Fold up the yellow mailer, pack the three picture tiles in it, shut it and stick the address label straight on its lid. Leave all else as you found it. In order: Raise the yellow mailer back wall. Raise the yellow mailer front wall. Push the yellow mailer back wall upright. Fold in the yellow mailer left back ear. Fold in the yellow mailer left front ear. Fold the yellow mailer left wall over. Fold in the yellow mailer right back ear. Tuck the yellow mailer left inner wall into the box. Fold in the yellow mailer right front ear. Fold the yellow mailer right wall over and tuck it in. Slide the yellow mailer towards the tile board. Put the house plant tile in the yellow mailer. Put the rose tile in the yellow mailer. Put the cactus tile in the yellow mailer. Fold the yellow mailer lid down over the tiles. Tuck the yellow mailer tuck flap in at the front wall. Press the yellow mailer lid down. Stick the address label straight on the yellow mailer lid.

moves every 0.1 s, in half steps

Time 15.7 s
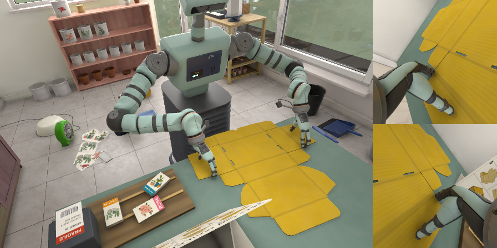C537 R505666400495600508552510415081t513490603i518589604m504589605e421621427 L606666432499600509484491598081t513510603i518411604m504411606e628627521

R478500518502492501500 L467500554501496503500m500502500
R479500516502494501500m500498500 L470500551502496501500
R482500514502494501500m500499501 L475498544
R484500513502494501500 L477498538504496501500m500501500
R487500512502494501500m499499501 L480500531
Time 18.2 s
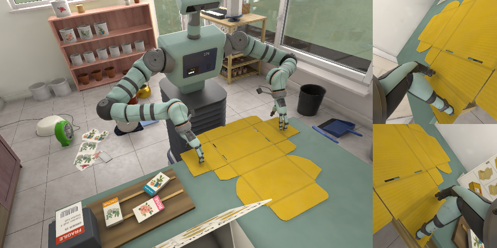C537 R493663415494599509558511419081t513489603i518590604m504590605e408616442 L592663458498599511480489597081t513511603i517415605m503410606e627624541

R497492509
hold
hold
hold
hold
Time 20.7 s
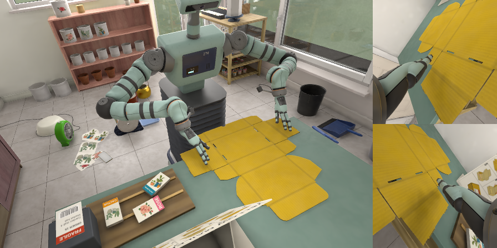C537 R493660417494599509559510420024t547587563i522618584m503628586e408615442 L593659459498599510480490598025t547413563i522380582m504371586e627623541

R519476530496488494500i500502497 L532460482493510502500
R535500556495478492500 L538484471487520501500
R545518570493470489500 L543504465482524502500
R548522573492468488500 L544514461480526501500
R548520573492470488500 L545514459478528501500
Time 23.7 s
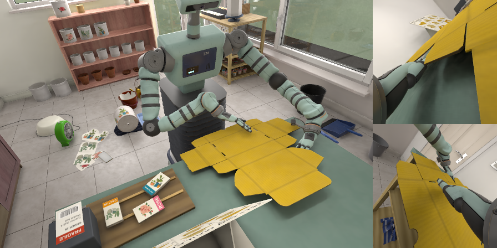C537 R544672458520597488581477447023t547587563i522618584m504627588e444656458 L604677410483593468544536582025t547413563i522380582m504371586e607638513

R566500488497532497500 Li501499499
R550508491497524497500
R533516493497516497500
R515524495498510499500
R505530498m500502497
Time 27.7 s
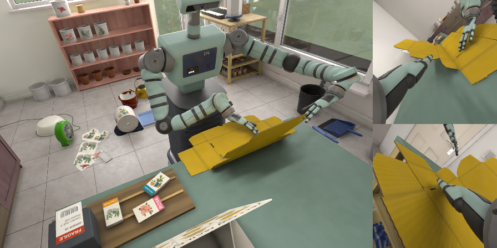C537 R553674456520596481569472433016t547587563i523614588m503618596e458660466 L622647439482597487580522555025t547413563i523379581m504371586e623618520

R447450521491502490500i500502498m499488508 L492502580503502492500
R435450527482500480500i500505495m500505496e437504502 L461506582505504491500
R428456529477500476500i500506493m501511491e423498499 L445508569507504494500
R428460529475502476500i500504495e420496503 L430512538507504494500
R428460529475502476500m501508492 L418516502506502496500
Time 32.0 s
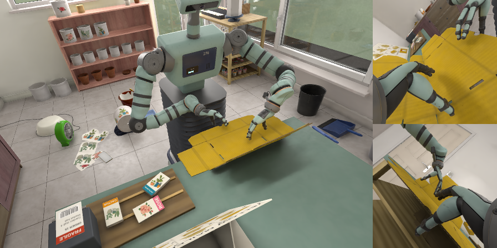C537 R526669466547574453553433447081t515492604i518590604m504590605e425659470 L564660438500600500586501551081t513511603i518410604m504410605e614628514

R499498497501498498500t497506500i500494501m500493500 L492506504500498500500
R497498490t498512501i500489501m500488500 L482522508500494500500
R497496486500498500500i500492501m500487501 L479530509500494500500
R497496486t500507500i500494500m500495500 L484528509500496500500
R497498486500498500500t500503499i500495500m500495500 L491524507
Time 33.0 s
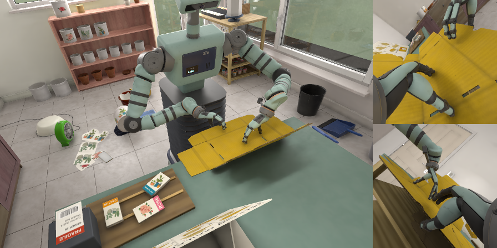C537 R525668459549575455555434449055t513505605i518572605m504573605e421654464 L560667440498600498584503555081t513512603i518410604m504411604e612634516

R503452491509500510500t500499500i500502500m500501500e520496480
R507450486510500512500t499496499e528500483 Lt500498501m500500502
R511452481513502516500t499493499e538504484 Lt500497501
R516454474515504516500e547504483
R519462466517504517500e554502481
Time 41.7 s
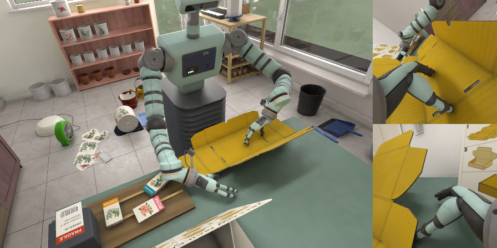C537 R521665376574557536551486415081t513489603i518589604m504590605e452647448 L561667436498600498586503551081t514508603i518410604m502410605e611633513

R515492546517494500500 Lm498503501
R500482553520498503500
R496480556519502505500e478526530 Lm499504501
R503482556518504504500 Lt502498500
R516484555516504504500
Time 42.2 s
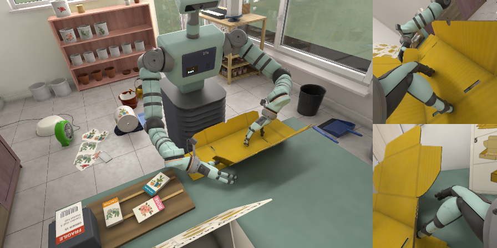C537 R522661390573552545552502415081t512491604i518589604m504590605e448654455 L561667436498600498586502551081t514508603i518410604m503410605e611633513

R526486550511502500500 Lt501497501
R528492545503500497500 Lm499504502
R529496538496496494500t502498500
R522502534488492491500 Lm500504502
R514508531482488491500
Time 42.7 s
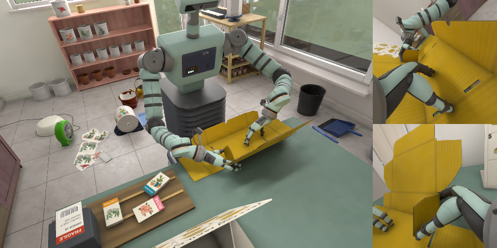C537 R529659402574549546553500415081t512488603i517589604m504590605e448659462 L561667436498600498585502552081t514508603i518410604m502411605e611633513

R508512531478488490500i501500500 Lt500497500
R505512532478488490500
R503514527481490493500
R502518518489492496500t501501501 Lm501504502
R503518510495496496500 Lt499497501
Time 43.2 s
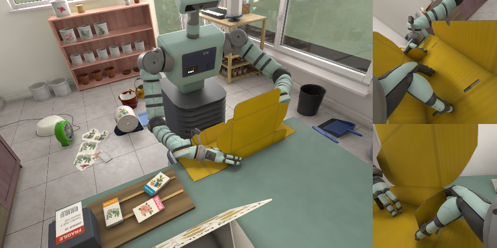C537 R530663409573551545560482422081t514488603i518589604m504590605e448662469 L561667436498600498585502552081t514508603i518410604m502410605e611633513

R501520503t500502501
R500520500
R500522500t499503501 Li500501500m501504502
R502520501t495503501 L507502505t499491502i500506501m501507500
R503514503497500501500 L515478510t499492501i500507501m501511500
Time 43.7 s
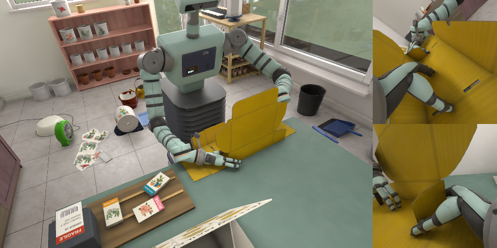C537 R530668409573551546561482423081t524489603i518588605m504590605e449663470 L562667436499600499585502552081t514506604i518413605m503410605e611632513

R503508503t490502501i500502499 L532466516503500499500i500507501
Rt486503501 L554472528499498502500i500505500m500504500
Rt484503501 L568484536497496503500t500493501i500505501m500501500e530498552
Rt482504501 L575492538496496505500t499500500i500502500m500501500
Rt480504501 L579496540498496506500t500501500
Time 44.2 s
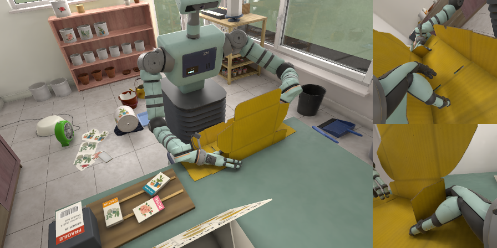C537 R530668409572551546561482423081t525488603i518588605m504590605e449663469 L577662444497600497584505554063t513497605i518422606m503420605e619629524

Rt478504500i501503499 L579498540499494504500
Rt477505500i501504499 L555498529499496502500t500502500
Rt475505500 L523498513
Rt474506499 L504498501500500500500
Rt474506499
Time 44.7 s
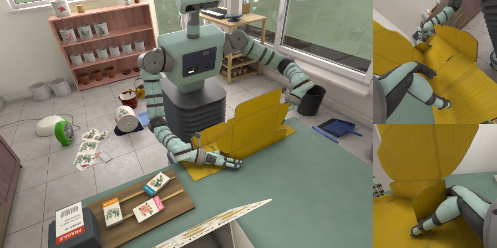C537 R530668409573551546561483423081t523488603i518591603m504590605e449663469 L589661450494600496582507556066t513500605i518422605m503421605e623628534

Rt473506498
Rt471507498i500499500
Rt467508497
Rt467509497i499498501 L499500497
hold
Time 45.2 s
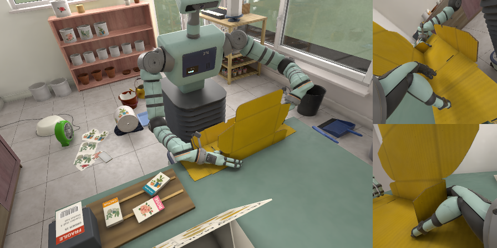C537 R530667410573551546561484422081t521488603i518591603m504590605e449663469 L589661450494600496582507556066t513500605i518422605m503421605e623628533

hold
Ri500498501
hold
Rt468510497 L507498498
Ri500498501 L545498500500498500500
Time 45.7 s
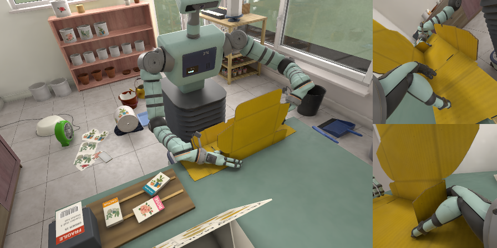C537 R530667410573551546561484422081t521488603i517590604m504590605e449663469 L591662450494600496582507557066t513500605i518422605m503421605e623628533

L579498495502496501500
Ri501498501 L579500478
Rt468511497 L563500457
Rt469511497 L539502442
L510502438
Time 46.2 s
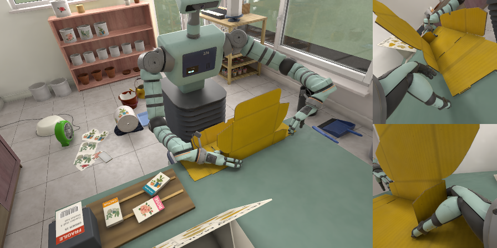C537 R531667410573551546561484422081t521488603i518589604m504590605e449663469 L608662440493600496581508558066t513500605i518422605m503421605e622625526

L473502452
Rt469511498 L445502475499498497500
L442500513
Rt470512498i499500500 L449498541498500499500
L447496544494500498500
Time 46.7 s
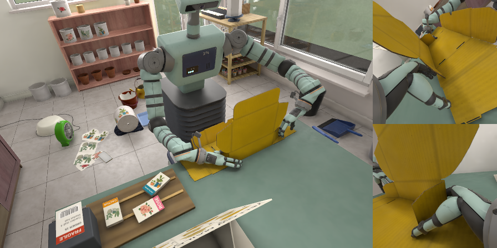C537 R530667410573551546561484422081t521488603i518588605m504590605e449663469 L595663441495600495581507558066t513500605i518422605m503421605e621627525

Rt471511498 L437498537491500497500
L428498520488500493500
Rt472511499 L425498502486502493500
Rt473511499i501501500 L433500480484502492500e477530483
L446500463484500492500
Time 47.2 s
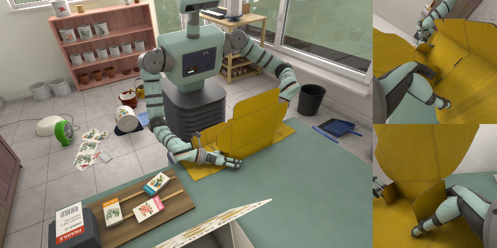C537 R530667410572551546561484422081t521488603i517589604m504590605e449663469 L579663443501598483582509557066t513500605i518422605m503422605e619633529

Rt472511499 L462500458489500494500
L481500470
Rt471511498 L510498508503500503500
L539496544509500505500m500498500
L560496550514500507500
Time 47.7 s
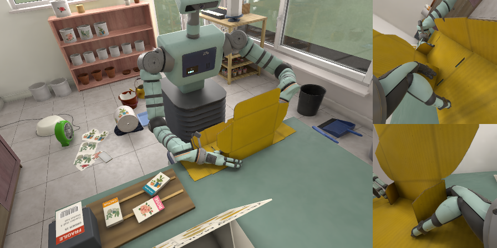C537 R530667410572551546561484422081t521488603i518589604m504590605e449663469 L579662443501598482581509557066t513500605i518422605m504421605e619633529

L565498537516500508500
L541498517511500506500
Ri500501500 Lm500501500
Rt472512499
hold
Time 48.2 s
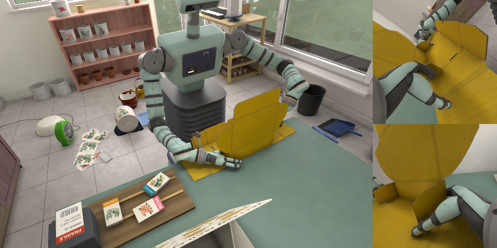C537 R530667410573551546561484422081t522488603i518590604m504590605e449663469 L586662447498599488581509558066t513500605i518422605m504421605e622630533

Rt473512499
Rt473511499
Rt474511499i499500500 L500500504
L506498534504500501500
Ri499499500 L515496569508500503500
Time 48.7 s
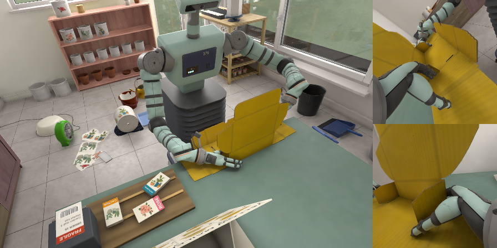C537 R530668410572551546561484422081t522488603i517590604m504590605e449663469 L587662452497599490581508558066t513500605i518422605m504421605e623629536

Rt474511500 L519496586508500503500
Ri500499500 L519496588508502503500
Ri501500500 L511500585508502503500e509480578
Rt476511500 L502506582508500503500e504484576
L486514578
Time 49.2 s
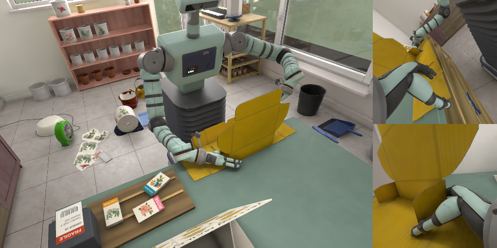C537 R530668410572551546561484423081t522489603i518589604m504590605e449663469 L590663476495600495581507558066t513500605i518422605m504421605e627623558

Rt475511500 L469520572
L460520556
Ri500499500 L454518538
L449510507
Ri500498500 L447502476
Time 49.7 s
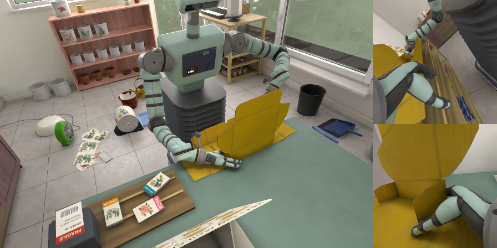C537 R530668410572551546561483423081t522489603i518589604m504590605e449663469 L578668485495600496581506558066t513500605i518422605m504421605e625624568

Ri500497501 L473490458
Rt474511500i500496501 L503480450
Ri500496501 L519474447
Ri500495501 L521472444e502502449
Rt473511499i500495501 L503474439
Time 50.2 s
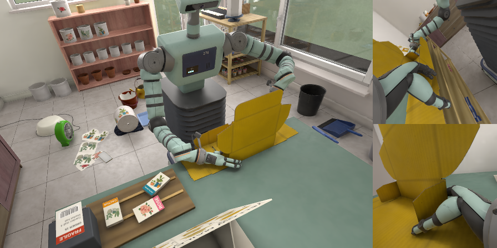C537 R530668409573551546561483422081t522491604i517583605m504590605e449663469 L580662471495600497581506558066t513500605i518422605m504422605e626626554

Rt472510499i500495502 L481476437m499499500
Rt472509498i500495501 L465482440
Rt472509498 L454486447
Rt471509498i500495501 L447492463m499498499
Rt472509498 L445500482
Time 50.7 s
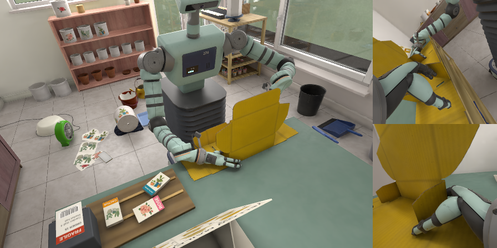C537 R530667409573551546561484422081t522490604i517578606m504590605e449662469 L568659458495600497581506558065t513500605i518423606m503421605e623629536

Ri501497501 L448504496i500498500m501500500
Rt472508498 L461506503
Ri501499500 L505498504i500497500
Ri500501500 L554490505i500498499
L575492517e519484546
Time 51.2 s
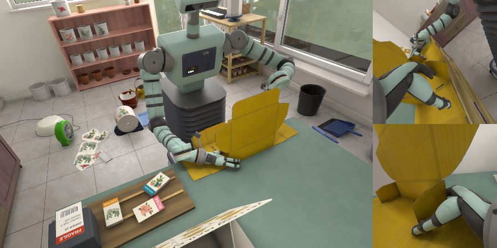C537 R530668409573551546561484422081t522490603i518577607m504590605e449663469 L568659459495600496581506558067t513500605i517421605m504421605e623629535

L572498529
Rt471508497i500502499 L546500521i500501500
Ri500502499
L500498500
Ri499500500
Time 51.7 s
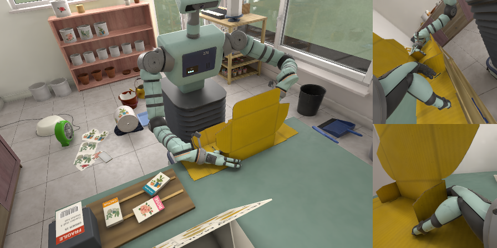C537 R530667409573551546561484422081t522490603i518581606m504590605e449663469 L578659463495600496581507558066t513500605i517421605m504421605e626626543

Ri499499501
Rt471508497i500498501
Rt472508497
Rt473508497i501500500
Rt474507497 L506500502499500502500t500498500i500502500m500502500
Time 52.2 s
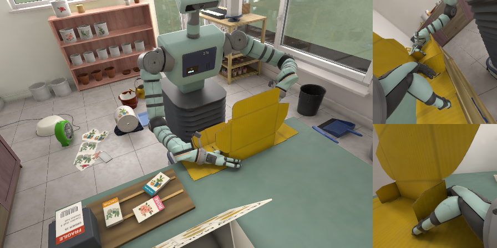C537 R530667409573551546561484422081t522490603i517580606m504590605e449663469 L578659463495600496581507558066t513500605i517422605m504421605e626626543

R498512499496500499500t475507497i500501499 L537506520492496510500t500497500i500504500
R498514499499500502500t475507498 L572510542484492520500t500488501i500509501m500504500
R500514500501500503500t476507498 L588512552481492523500t500498500i500502501m500501500
R500514500503498503500t477507499 L588514552483492523500t500502500i500498500e481518591
R499516497503498503500m499500500 L586516551483490522500e474526576
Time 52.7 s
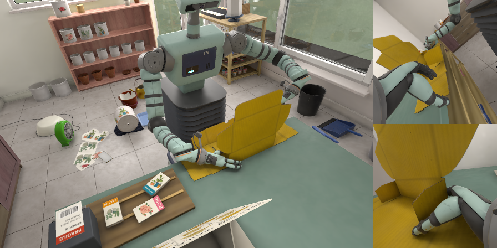C537 R530668410571550549561490422081t521490603i517581605m505591605e448662468 L596662473478596482575528560057t513495605i517426606m504424605e624629565

R499516497504500501500t479506499i500499501 L582522549482490521500e471528562
Rt481506499i500498501m497499501 L569536549481492523500
Ri500497501m497498501 L554552545482492521500
Rt483505499m496498501 L530566528485494518500
R498514499t484505499m495498501 L509576510488498515500
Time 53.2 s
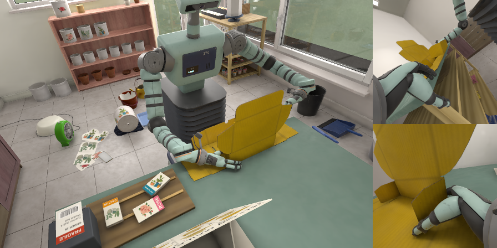C537 R531668409571549550561492421081t521490603i517579606m508590605e449662467 L613676485461584463561554558062t513498605i517424605m504424605e614639576

Rt485505499 L496580499489500513500
Rt486505500m494498501 L492576497490500511500
Rt487505500m493498501 L492546497
Rt488505500i500500499 L496514499
Rt489505500i500501500m492498501
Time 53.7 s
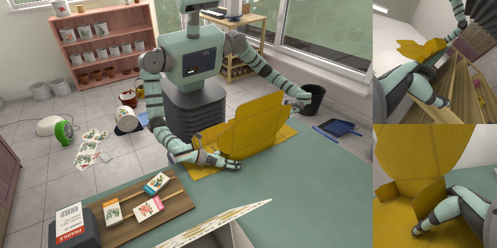C537 R531669409572549549561491421081t522490602i517579606m508590605e449662467 L612689485455579458557562554062t513498605i517424605m504424605e608649571

Rt490505500i500501500m491497501
L499498497500498500500
Rt489504500m490497501
L498496499500500500500
Rm489497501
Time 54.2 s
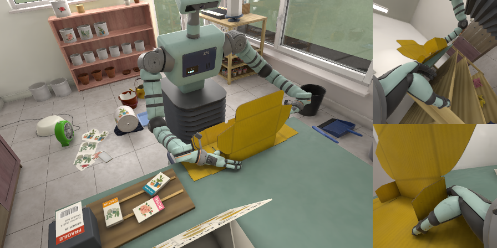C537 R531668409572549549561490421081t522490602i517581606m507590605e449662468 L612689485456579457557562555062t513498605i517424605m504424605e608649571

L498498499
Ri500498500 L483500489497500503500
Rm488496500 L458502476493500506500
L445500471490500509500
L445496471490500511500
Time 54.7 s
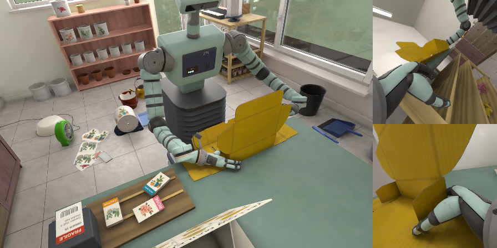C537 R531668409572549550561490422081t522490602i517579606m506590605e449662468 L603689480451574453553568551062t513498605i517424605m504424605e604652570

Rm487496501 L457478478490500511500
L473456486490500511500
Rm487495501 L475452487490500509500
Ri501499500m487495500 L468460482493500508500
Rm486495500 L457474478495500507500
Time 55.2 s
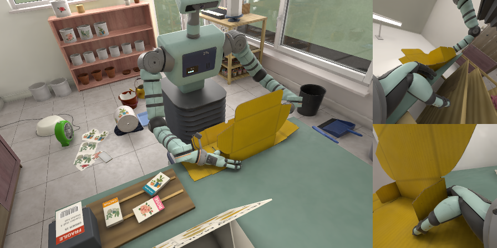C537 R531668409572549549561489422081t521490602i517579606m505590605e449662468 L593679475445565447547576545062t513498605i517424605m504424605e600655570

Ri501498500 L446488474m499499500
Ri500498501 L445490471501500498500e488510493
L448484472501500496500e496502494
Ri500498501 L461466479503502491500e511492498
L475444487509504482500
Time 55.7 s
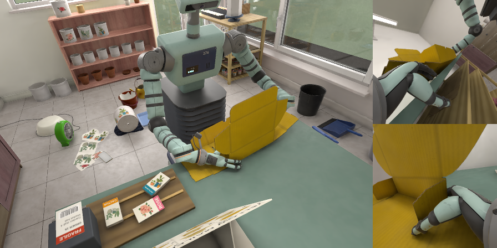C537 R531668409572548550561489422081t523490602i517578607m504590605e449662467 L581673469448569449551573546062t513498605i517424605m503424605e598657569

L485432490511506476500
Ri501499500m487495500 L488430491508506473500
Rt487505501i501500500 L492430486507506469500
L499432480510506467500
R496520499500502506500i500501500m487495500 L502434473508506467500
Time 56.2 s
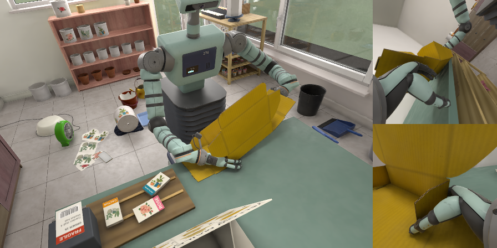C537 R531668409572548551562490422081t528489602i518578607m504589605e449662467 L580655466468585458572551548061t513498605i517424605m503425605e615643565

Rt485505501 L502436467506506466500m500498499
R496520500 L499440461506506466500
L496446458504504465500m500497499
Rm486495500 L491452454500504466500m500497500
L488456451498506465500
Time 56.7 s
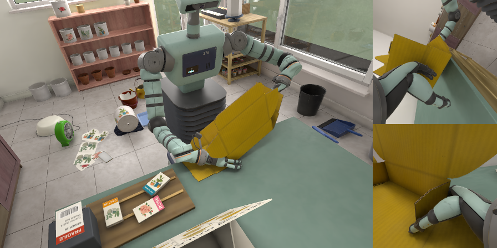C537 R531668409571548551562490422081t528489602i517579606m503590605e449662467 L581642456493592462585525546062t513498605i517424605m504424605e626626547

L481468448498506465500
Rm487495500 L471484445497504467500
R496520499i500501500 L463502446495500473500e481504425
Rt488504500 L461518449494500481500e472520436
L462534458496500488500
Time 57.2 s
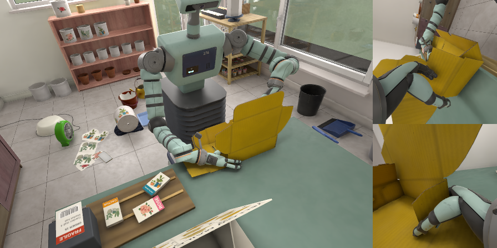C537 R531668409571549550562489422081t520490602i517581606m503590605e449662467 L573641441519589458590502543060t513498605i517429605m504423605e624622527

Rt491505500i500501499 L466546470498498493500i501494500
L478538483i501492500m500501501
L490520492i501491499m500501500
Ri500499501 Li501488499
Ri500498501 Li501487499m500501500
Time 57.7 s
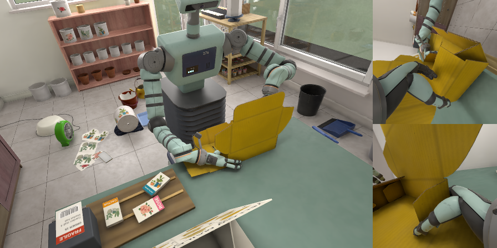C537 R531668409571549550562489423081t520491602i517582606m503590605e449662467 L570646438521588457590500544059t513498605i517429605m504423605e620627522

Ri500497501 Li502486499
Rt491504501i500499500m487494500 Li502486499
Li503486499
Rm488494500 Li503487499
Rt491504500i500501500 Li503487499
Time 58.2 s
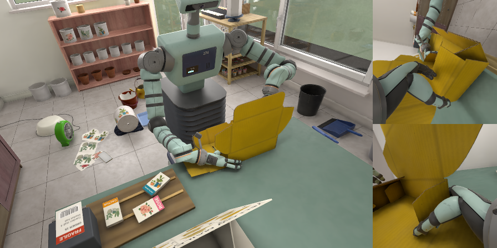C537 R531668409571549550562489423081t519490602i517580606m503590605e449662467 L570646438520588457590501544062t513498605i517423606m504424605e620627523

Li504489498
hold
hold
Li504494499
Li504495499
